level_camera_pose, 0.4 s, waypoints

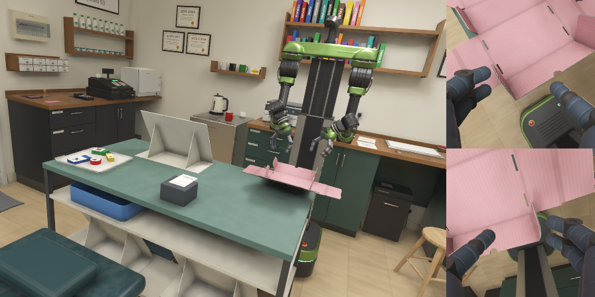R 381 425 1524, 0 100 -3, -79 2 61, 59, tips 0 -39 146, 12 38 146, -12 38 146. L 587 410 1502, -48 83 -29, -49 2 87, 69, tips 0 44 145, 12 -42 147, -12 -42 147. Base. Camera 1439, 4 29 96, 99 -12 0
R595606631500600497421502561059t500500500i500500500m500500500 L647602625452583471451502587069t500500500i500500500m500500500 B500500500

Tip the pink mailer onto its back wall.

R594607629500600497421502561059i500501500 L646603623453584472451502587069 B580499500
